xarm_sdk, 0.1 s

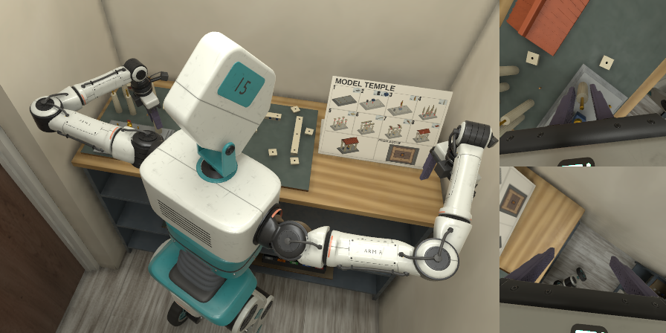R 441 -492 1119, 7 -6 -100, -64 -76 0, 128. L 288 482 952, 10 -4 -99, -35 -94 0, 35. Base. Camera -369 -391 2030, 51 34 -79, 57 -82 2
right.set_servo_cartesian([441.4, -491.9, 1119.0, -180.0, -5.5, -40.2])
right.set_gripper_position(850)
left.set_servo_cartesian([287.5, 482.4, 952.2, -180.0, -5.9, -20.7])
left.set_gripper_position(229)
base.move(0.0, 0.0, 0.0)

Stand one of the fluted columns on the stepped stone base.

right.set_servo_cartesian([441.6, -491.7, 1119.2, -180.0, -5.5, -40.2])
left.set_servo_cartesian([287.8, 482.6, 951.6, -180.1, -5.9, -20.7])
base.move(-0.1, 0.0, 0.0)
